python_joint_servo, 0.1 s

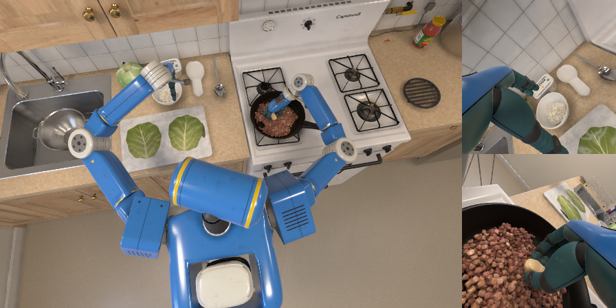R joints 39 64 -29 84 109 -92 -79, 530 -316 965, 0 0 -100, -17 99 0, 20, tips 16 30 124, 21 64 125, 4 65 125. L joints 84 52 -48 101 66 -97 60, 603 102 1204, 0 0 -100, -100 0 0, 96, tips 15 12 123, 21 -106 124, 4 -106 125. Torso joints 629. Base. Camera -37 -38 2054, 35 -4 -93, -15 -99 -1
right.servo_j([0.686, 1.120, -0.502, 1.461, 1.898, -1.602, -1.377])
right.gripper.move(0.020)
right.move_thumb(0.016, 0.030, 0.124)
right.move_index(0.021, 0.064, 0.125)
right.move_middle(0.004, 0.065, 0.125)
left.servo_j([1.472, 0.916, -0.830, 1.766, 1.158, -1.695, 1.046])
left.gripper.move(0.096)
left.move_thumb(0.015, 0.012, 0.123)
left.move_index(0.021, -0.106, 0.124)
left.move_middle(0.004, -0.106, 0.125)
torso.move(0.629)
base.move(0.000, 0.000, 0.000)

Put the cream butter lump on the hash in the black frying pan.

right.gripper.move(0.031)
right.move_thumb(0.016, 0.023, 0.124)
right.move_index(0.021, 0.071, 0.125)
right.move_middle(0.004, 0.071, 0.125)
